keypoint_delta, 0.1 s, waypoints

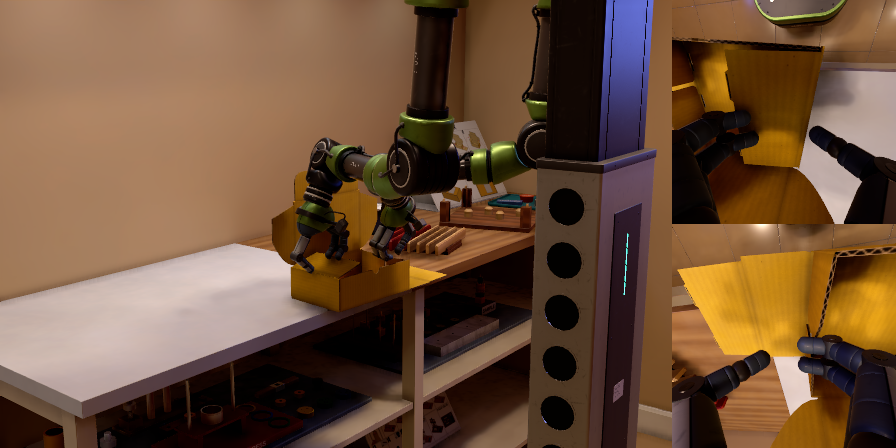R 126 504 1976, -11 97 21, -69 8 -72, 26, tips 0 -22 129, 12 21 131, -12 21 131. L -36 477 1803, 10 96 24, -70 24 -67, 53, tips 0 34 132, 12 -40 133, -12 -33 132. Base. Camera 563, 0 21 98, 100 1 0

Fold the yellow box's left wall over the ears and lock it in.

R501505500504498504498500497t500501500i500501501m500502503 L498525502502503495509497502t500503503i500499506m500497503 B500500500
